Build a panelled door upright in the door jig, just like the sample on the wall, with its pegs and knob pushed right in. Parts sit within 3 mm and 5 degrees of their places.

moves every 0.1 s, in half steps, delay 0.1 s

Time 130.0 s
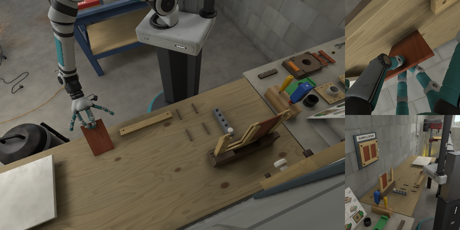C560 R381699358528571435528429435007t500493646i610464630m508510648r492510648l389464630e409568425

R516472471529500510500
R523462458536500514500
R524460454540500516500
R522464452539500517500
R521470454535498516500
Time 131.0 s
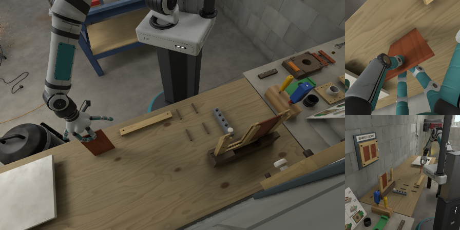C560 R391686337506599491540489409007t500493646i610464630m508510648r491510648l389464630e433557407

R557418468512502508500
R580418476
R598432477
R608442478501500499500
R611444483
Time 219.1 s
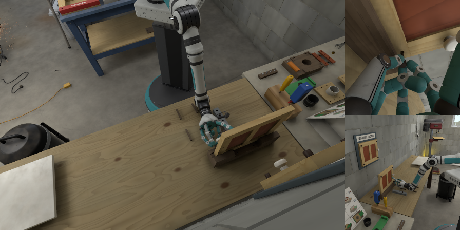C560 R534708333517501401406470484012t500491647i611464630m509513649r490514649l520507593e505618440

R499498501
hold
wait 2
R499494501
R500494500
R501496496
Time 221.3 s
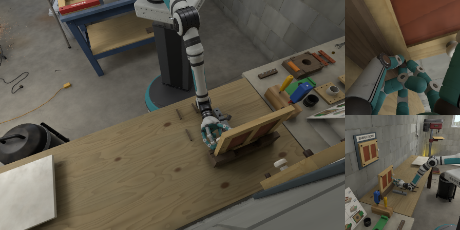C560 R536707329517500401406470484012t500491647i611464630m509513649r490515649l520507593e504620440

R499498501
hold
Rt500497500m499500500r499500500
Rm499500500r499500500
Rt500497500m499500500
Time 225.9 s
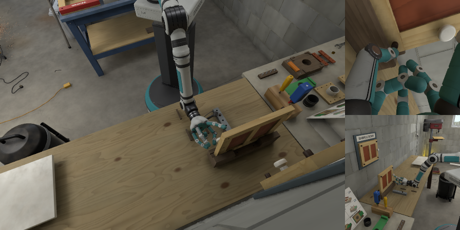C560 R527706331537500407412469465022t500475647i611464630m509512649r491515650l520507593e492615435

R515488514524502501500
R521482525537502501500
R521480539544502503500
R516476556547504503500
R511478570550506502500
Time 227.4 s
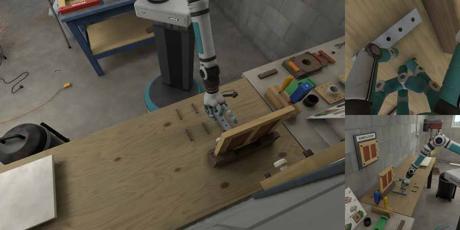C560 R541707370517591463409500459022t500475647i611464630m509512649r491515650l520507593e503567449

R525496517534502513500
R523492522533504514500
R522486523533506514500
R518488525532506513500
R508508518522504509500
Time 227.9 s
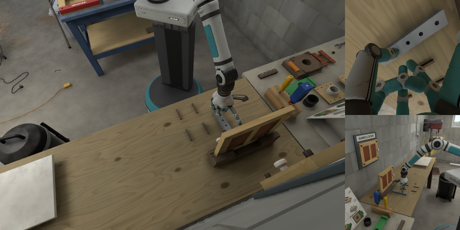C560 R547705375504600493407501462022t500475647i611464630m509512649r491515650l520507593e508574448

R497530509
R494526503
R496508502500500500500
R499496501
hold
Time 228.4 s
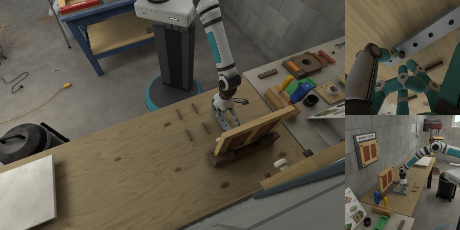C560 R547710377500600500407500463022t500475647i611464630m509512649r491515650l520507593e510581446

Rm498498498r502495497
hold
hold
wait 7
R496506502
R494514500
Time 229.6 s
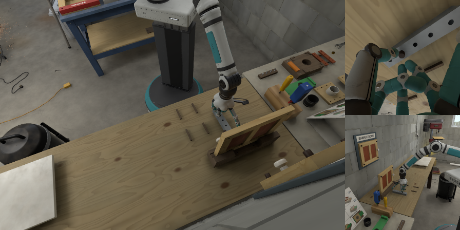C560 R547710377500600500407500463017t500475647i611464630m507510647r492510647l520507593e510581446

R494520500
R497520503
R500516503
R502512504
R504506504
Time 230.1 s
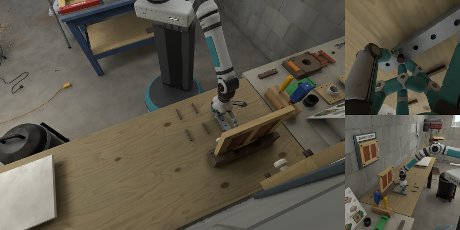C560 R547715377500600500407500463017t500475647i611464630m507510647r492510647l520507593e510585445

R506502505
R504502507500502500500
hold
R500502503500500500500
hold
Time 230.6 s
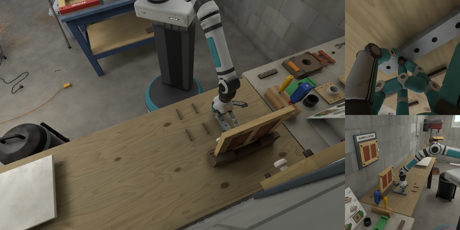C560 R547716377500600500407500464017t500475647i611464630m507510647r493510647l520507593e511585445

hold
Rt500504501
hold
hold
Rt500504500
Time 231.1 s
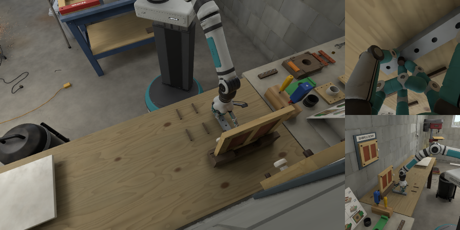C560 R547716377500600500407500464014t500479648i611464630m507510647r493510647l520507593e511586445

Rt500504500
hold
Rt500504500
Rt500504500
hold
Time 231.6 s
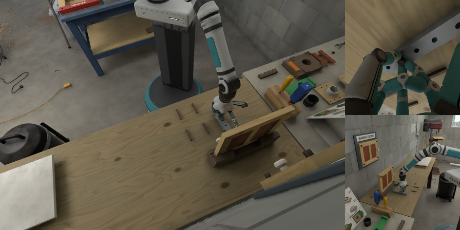C560 R548716377500600500407500464011t500483648i611464630m507510647r493510647l520507593e511586445

Rt500504500
R499502504t500504500
Rt500505499
Rt500507497
Rt500510494
R496500504
R496494504t500510494
R497488503
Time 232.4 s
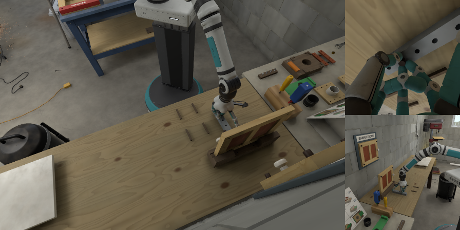C560 R548716377500600500407500464011t500486648i611464630m508511647r493512647l520507593e511585445

R496478502t500505498
R497474503t500504499
R497470503m500499499
R500472503
R500482503t500505498r502498499
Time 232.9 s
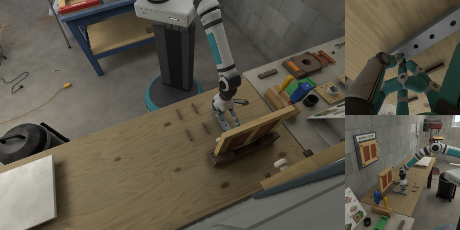C560 R548712377500600500407500464011t500489647i611464630m508512648r491513648l520507593e510581446

Rm500499500
hold
hold
R508486500494498495500
R521476498488496489500
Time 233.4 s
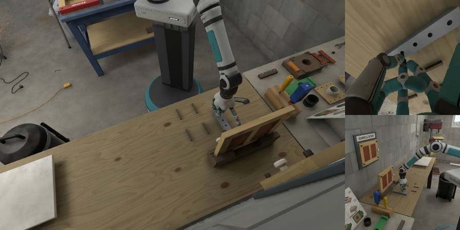C560 R548709377500600500407500464012t500490647i611464630m509513648r491514649l520507593e510580446

R537482496481494482500
R548494493474492478500
R546494491469492477500
R541488489467494480500
R531484488464496483500
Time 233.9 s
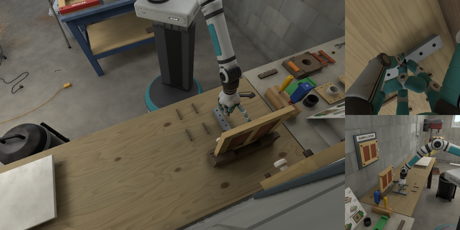C560 R559706374517597481410508458012t500491647i611464630m509513648r491514649l520507593e511573449

R525480485463498484500
R532480480460500484500
R542480476456500483500
R546482474451498485500
R550486473450498486500
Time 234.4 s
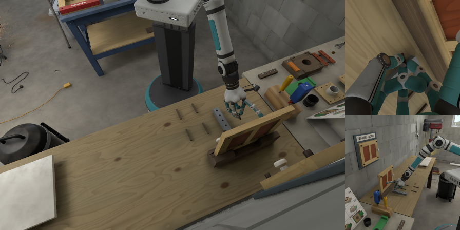C560 R569701368531580449412505454012t500491647i611464630m509513648r491514649l520507593e514570453

R554494471449500491500
R557500471447502495500
R557510479446504499500
R555518488446504499500
R545524501448508501500
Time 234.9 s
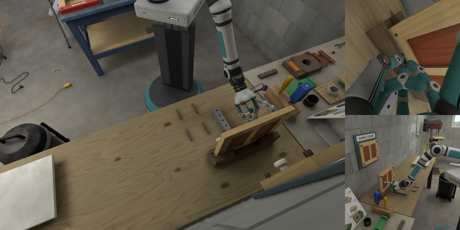C560 R584699358536545418411489455012t500491647i611464630m509513648r491514649l520507593e525586454

R534528513449512502500
R522528520455514504500
R513528521463512504500
R510520504477508501500
R507512487
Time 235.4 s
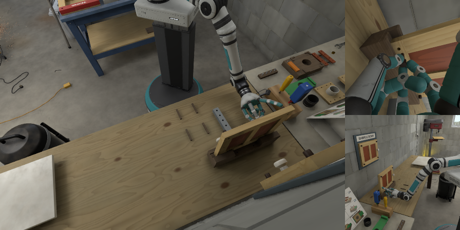C560 R593705360526507404408470473012t500491647i611464630m509513648r491514649l520507593e534616460

R502504489
hold
R499498501
hold
hold
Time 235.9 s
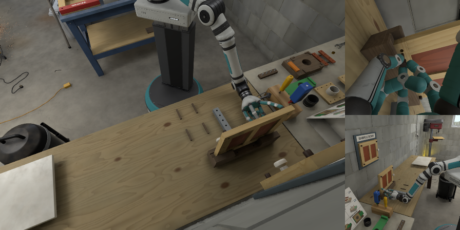C560 R594707358525503403408469475012t500491647i611464630m509513648r491514649l520507593e534623461

R501500499499502501500
R504500493
R504500493497502500500
R503498494497502500500
hold
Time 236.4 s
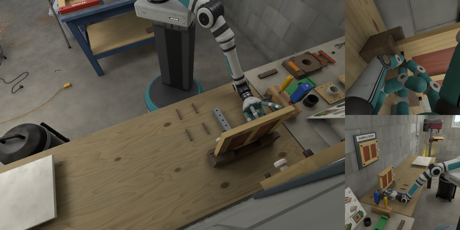C560 R595708356523502403408468477012t500491647i611464630m509513648r491514649l520507593e533626461

hold
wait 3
R497498500
R499498499
R500496497
R501496496
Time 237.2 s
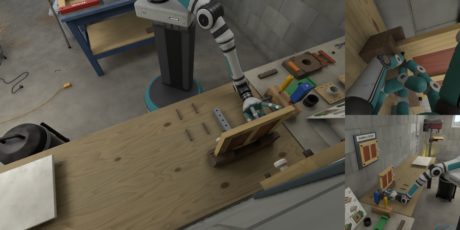C560 R595708356523502403408468478012t500491647i611464630m509513648r491514649l520507593e533628462

R500498497
R499498499
R499496499
hold
hold
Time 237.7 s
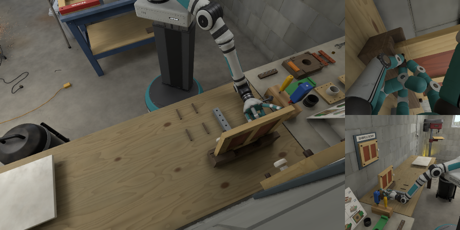C560 R595708354523502403408468478012t500491647i611464630m509513648r491514649l520507593e532629462

R500496497
R501496496
R500498494
R500498494
hold
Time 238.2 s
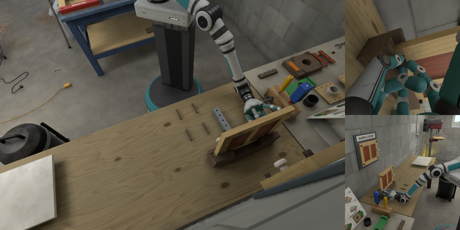C560 R596708353523502403408468478012t500491647i611464630m509513648r491515649l520507593e532630462

R499498501
hold
hold
hold
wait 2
R497498500
